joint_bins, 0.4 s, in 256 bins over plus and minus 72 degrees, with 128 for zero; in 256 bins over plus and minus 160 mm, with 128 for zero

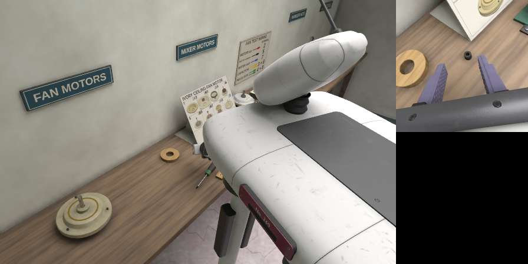R joints 78 71 -103 139 -164 82 76, 718 -62 97, 79 -18 -59, -23 -97 0, 48. Torso joints 649. Base. Camera -200 433 919, 73 -38 -57, -43 -90 5

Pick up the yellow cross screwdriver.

120 143 124 121 129 144 159 111 128 128 128 128
